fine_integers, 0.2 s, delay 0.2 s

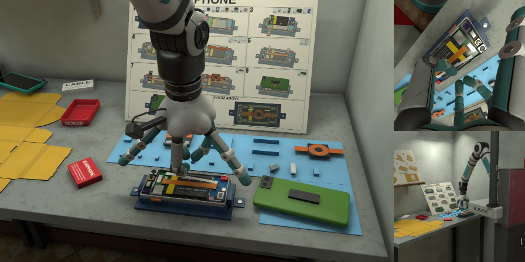R 539 -33 53, 0 0 -100, 99 16 0, 18, tips 0 -20 133, 113 -37 129, 9 13 133, -9 12 133, -113 -36 129. Base. Camera 81 -281 485, 74 37 -57, 42 -91 -4
53944,-3341,5264,-20406,-23886,5,1799,0,-1986,13258,11323,-3685,12878,912,1272,13293,-919,1245,13272,-11252,-3633,12916,0,0,0

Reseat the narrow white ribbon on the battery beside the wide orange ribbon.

53388,-3801,5180,-20464,-23827,30,1452,0,-1665,13256,11312,-3643,12889,892,1244,13183,-906,1345,13256,-11252,-3733,12916,-10,-1,0
